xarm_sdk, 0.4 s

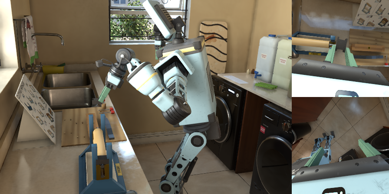R 248 -376 293, 0 0 -100, 0 -100 0, 110. L 290 601 274, 46 17 -87, 36 -93 1, 30. Base. Camera -174 1678 666, 23 -92 -31, -97 -25 3
right.set_servo_cartesian([248.3, -375.9, 293.5, 180.0, 0.3, -0.1])
right.set_gripper_position(850)
left.set_servo_cartesian([289.7, 600.7, 274.2, 179.3, -29.3, 21.2])
left.set_gripper_position(233)
base.move(0.0, 0.0, 0.0)

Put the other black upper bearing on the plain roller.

right.set_servo_cartesian([248.4, -375.7, 293.4, 180.0, 0.4, -0.1])
left.set_servo_cartesian([283.1, 627.0, 245.4, 179.7, -29.4, 26.6])
left.set_gripper_position(1)
base.move(-0.1, 0.2, 0.0)
